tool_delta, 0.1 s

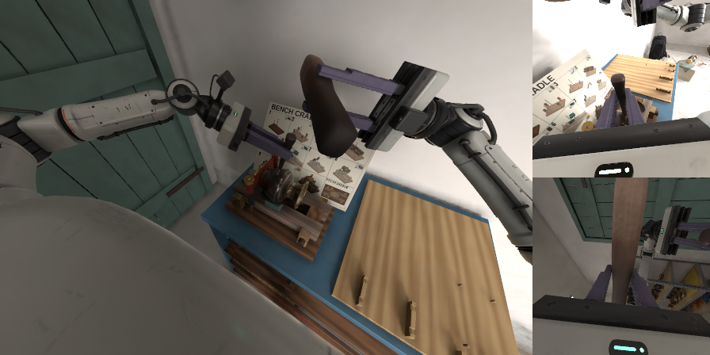R 78 110 280, -97 -24 -1, -24 97 -10, 41. L 51 291 358, 87 49 -8, -6 -7 -100, 18. Base. Head 31 47. Camera 581, 0 74 68, 100 0 0

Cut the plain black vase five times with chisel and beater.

R486506515494496495490 L500507495503508506482 B500500500
